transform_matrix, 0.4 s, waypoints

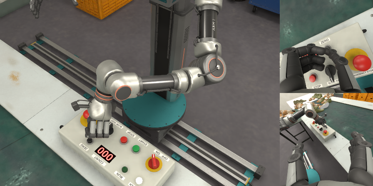R 496 -103 372, 48 75 -44, 82 -57 -8, 126, tips 0 -75 145, 23 74 147, 0 74 147, -23 74 147. L 702 253 119, 48 -5 -88, -44 -88 -19, 0, tips 0 0 145, 23 -11 108, 0 -11 108, -23 -11 108. Camera 998 730 920, -51 -43 -74, -64 77 -1
right matrix: 0.315 0.817 0.484 0.496 0.322 -0.571 0.755 -0.103 0.893 -0.081 -0.443 0.372; gripper: 0.126; thumb: 0.000 -0.075 0.145; index: 0.023 0.074 0.147; middle: 0.000 0.074 0.147; ring: -0.023 0.074 0.147
left matrix: 0.758 -0.442 0.480 0.702 -0.478 -0.877 -0.054 0.253 0.445 -0.189 -0.876 0.119; gripper: 0.000; thumb: 0.000 0.000 0.145; index: 0.023 -0.011 0.108; middle: 0.000 -0.011 0.108; ring: -0.023 -0.011 0.108

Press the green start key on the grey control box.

right matrix: 0.314 0.817 0.484 0.495 0.323 -0.571 0.755 -0.103 0.893 -0.081 -0.443 0.372
left matrix: 0.857 -0.189 0.480 0.665 -0.228 -0.973 0.024 0.313 0.463 -0.130 -0.877 0.159; thumb: 0.000 0.000 0.146; index: 0.023 -0.011 0.109; ring: -0.023 -0.011 0.109
